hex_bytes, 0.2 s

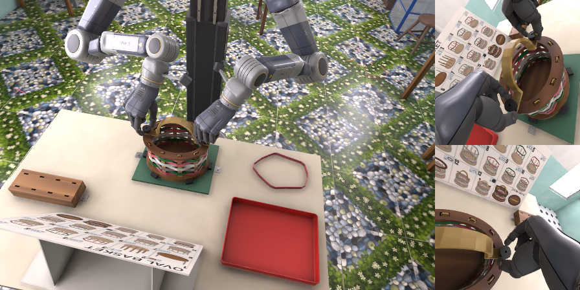R -164 660 593, 1 100 0, -58 0 -82, 14, tips 15 26 124, 15 67 125, 6 43 71, -10 39 63, -21 40 57. L 18 661 564, 1 100 0, 83 0 56, 12, tips 15 -28 124, 15 -67 126, 7 -43 69, -10 -40 61, -21 -40 55. Base. Camera 813, 6 77 63, 100 -7 0

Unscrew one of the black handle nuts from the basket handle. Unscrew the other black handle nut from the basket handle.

8067FB7FC7F88028B4FFF80687F7E080F7917DF8017FD7D08018007D38058047D97FB7FF80180D8028ACFFF80A7B37EB80B8317E88018027E18017FA7F17FE7F87F3800800800
